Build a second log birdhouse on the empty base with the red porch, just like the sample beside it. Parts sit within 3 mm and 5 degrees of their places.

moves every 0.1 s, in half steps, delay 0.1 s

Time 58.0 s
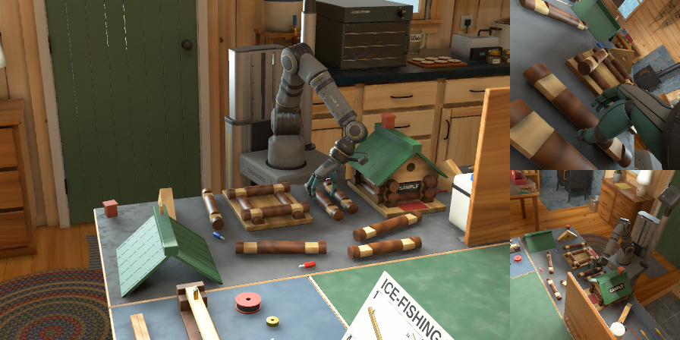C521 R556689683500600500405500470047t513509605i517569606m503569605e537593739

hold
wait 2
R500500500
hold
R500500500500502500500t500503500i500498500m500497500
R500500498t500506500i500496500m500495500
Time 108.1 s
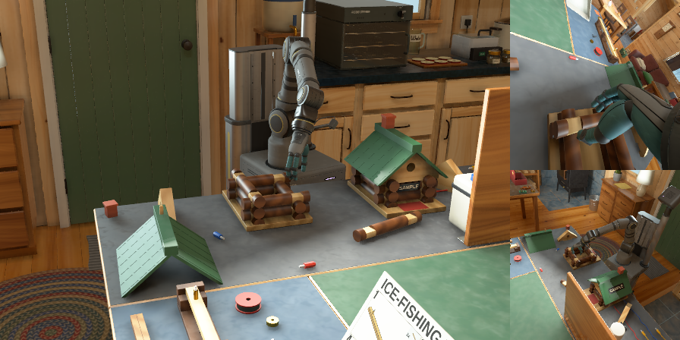C521 R534659657505600508449509414047t512509604i517569606m503569605e538589751

R628520462507446497500
R626522462507446497500
R626526462507446497500
R624528463507448497500
R623530465507448497500
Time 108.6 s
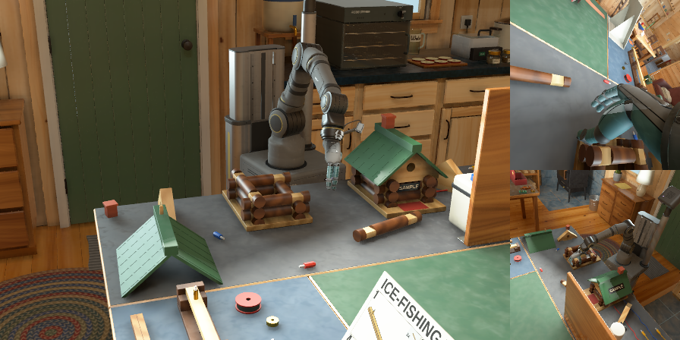C521 R561663649502599515485515402047t512509604i517569606m503569605e546593743

R619532466506448499500
R614536467506446499500
R608538468506446499500
R603542471506446499500
R590544474506448501500
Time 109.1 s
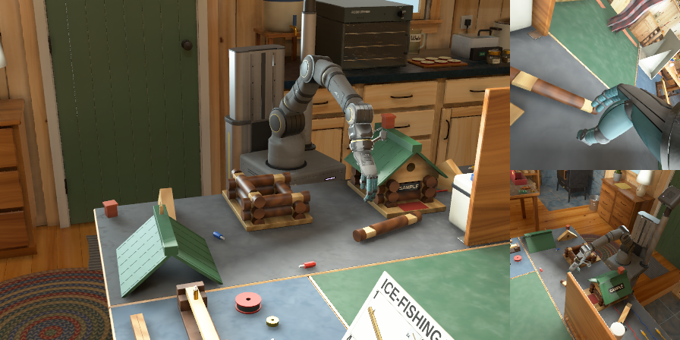C521 R583669643495598519519520404047t512509604i517569606m503569605e553602731

R575544478506450501500
R555542484506458501500
R533536489504466501500
R518526494502476500500
hold
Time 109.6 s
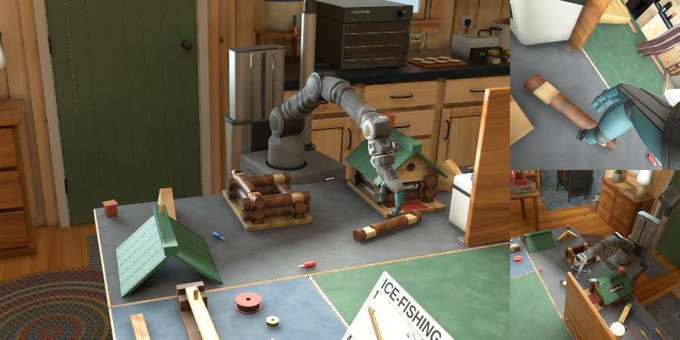C521 R597677639488597521547524415047t512509604i517569606m503569605e556613721

hold
hold
hold
hold
R500516500
R498534500500500498500
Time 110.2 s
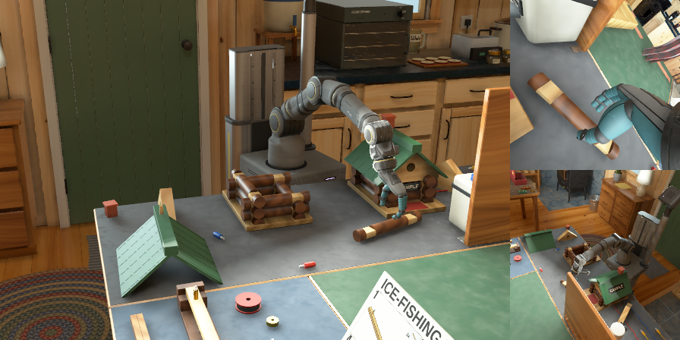C521 R598679639486597520552524418047t512509604i517569606m503569605e556614719

R498552500
R498560500
R498556500
R500546500
R500530500
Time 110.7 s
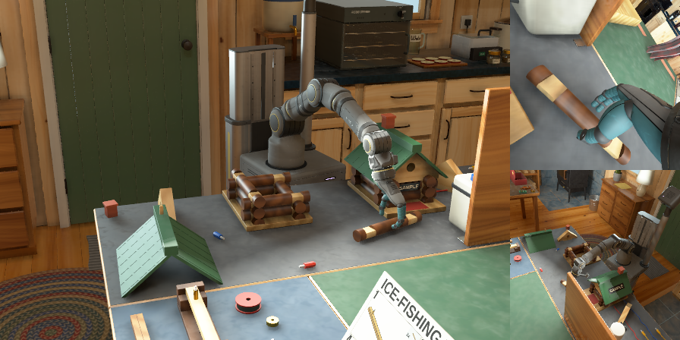C521 R598687639487597521553524418047t512509604i517569606m503569605e557616718

hold
hold
hold
R498500500
hold
Rt500504500i500498500m500497500
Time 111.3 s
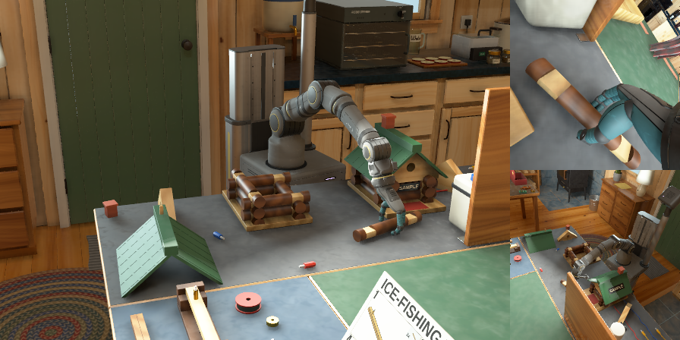C521 R598691639487597520553524418047t512509604i517569606m503569605e557617717

R499498498500502500500t500506500i500496500m500495500
R497498497
Rt500505500i500495500m500495500
Rt500504500i500495500m500495500
Rt500504500i500494500m500495500
Rt500504500i501494500m500495500
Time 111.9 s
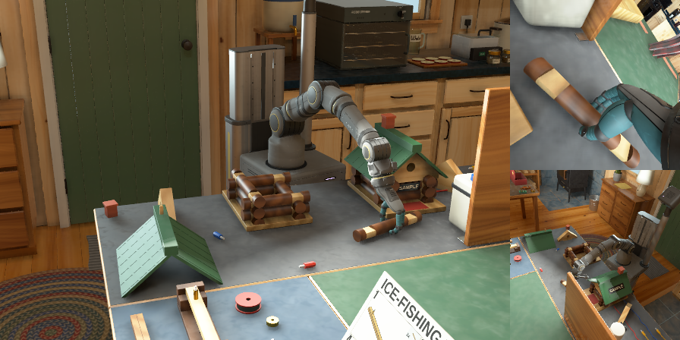C521 R597691638487597521552524418034t512516604i517564606m503562605e557617717

Rt500499500i501494500m501500500
Rt500504499i500496499m500498499
Rt501514497i499492497m500496498
Rt502524494i499487496m500493498
Rt503526493i499485496m500492498
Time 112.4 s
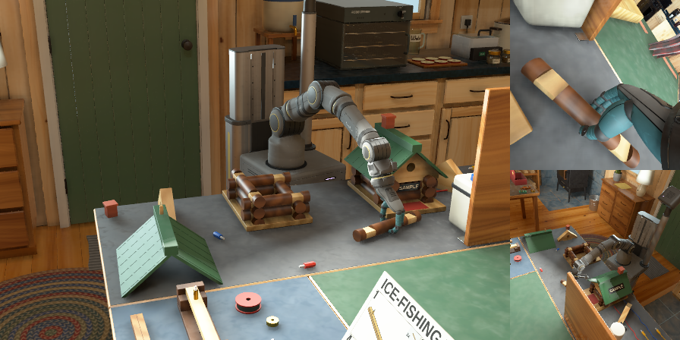C521 R597691638487597521552524418031t512516605i518559606m503560605e557617717

Ri500484496
R500496500i500484495m501491497
R500476500500504500500t502524492
R498454501500508500500
R487428505500520500500
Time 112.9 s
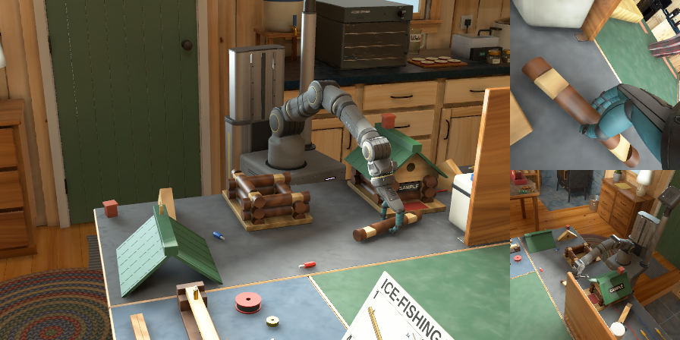C521 R597691638487597521552524418028t513518605i518558605m504559605e557617717

R475414511500532500500
R462410520500542500500
R449416525500550500500
R439426531500552500500
R430436535500552500500
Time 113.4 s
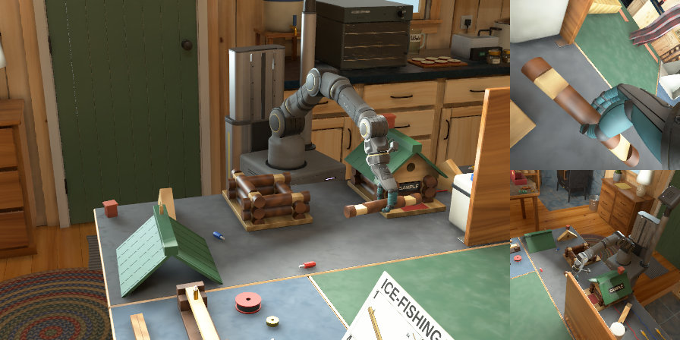C521 R592675641492597523531524408028t513518604i518558605m504559605e556609724

R423446540502552500500
R418452543502552500500
R416460544502554500500
R413464546502554500500
R411470545500554500500
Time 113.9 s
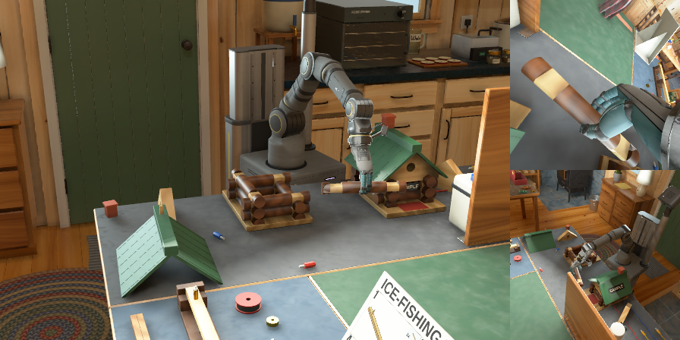C521 R579666648500597524502524403028t513518604i518558605m504559605e552599735

R410474545500552500500
R411478547500552500500
R411482547502552500500
R411486547501552502500
R411490547501552502500
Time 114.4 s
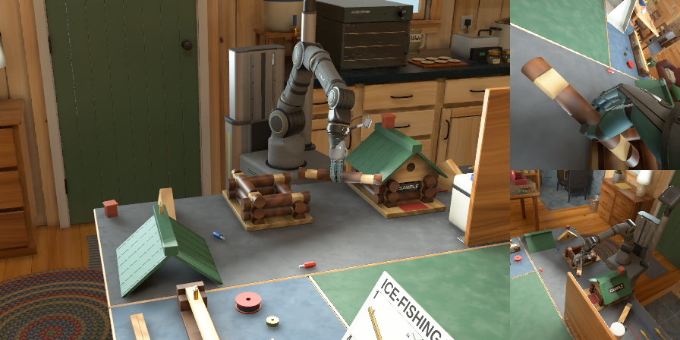C521 R563661657509597522469524408028t513518604i518558605m504559605e546592745

R411494547501552502500
R411496547502552500500
R413500546502554500500
R416504544500554500500
R418508543500554500500
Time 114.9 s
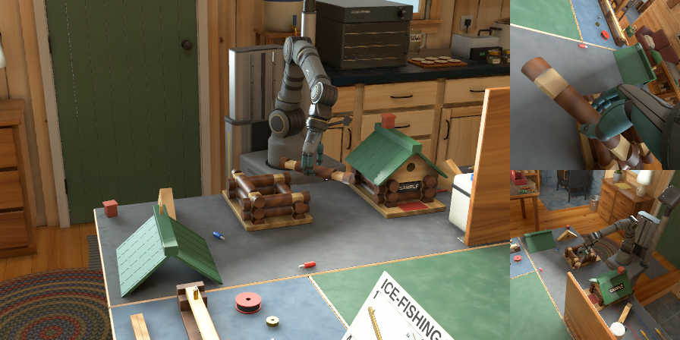C521 R547660666516597519440525424028t513518604i518558605m504559605e538589753

R423512542500552500500
R427518541502552500500
R434522538502552500500t503524492
R444526530502550500500
R455530525502546500500
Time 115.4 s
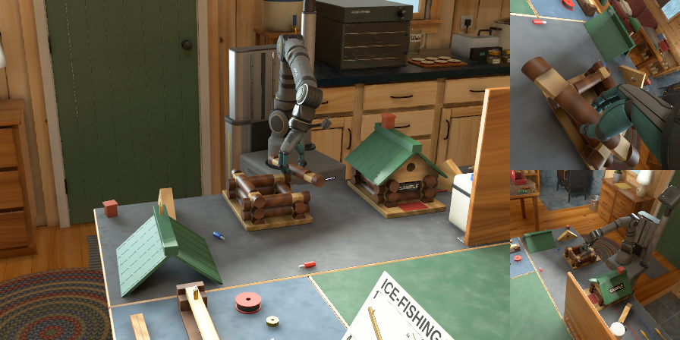C521 R533663673521597512418525449028t513518604i518558605m504559605e533588758

R470528516501538502500
R482524508500528502500
R491516504500518502500
hold
hold
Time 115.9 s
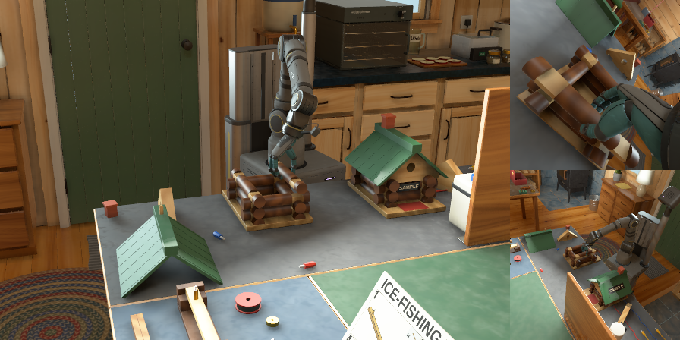C521 R526668677523597507407524471028t513518604i518558605m504559605e533588757

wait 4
R500500498
hold
hold
R500500498500500498500
R500504500501500494500
R500508500505500489500
R500512500
